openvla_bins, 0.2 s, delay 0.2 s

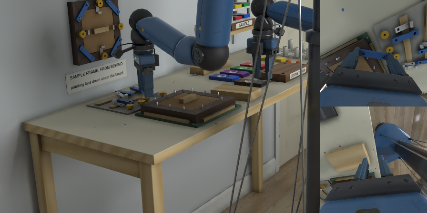R 340 -105 1764, 6 96 28, 77 14 -63, 32. L -46 -52 1716, 5 96 29, -25 -27 93, 78. Base. Camera 500, -6 -96 -28

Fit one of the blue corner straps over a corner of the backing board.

128 128 128 128 128 128 87 133 130 123 129 134 131 184 128 128 128
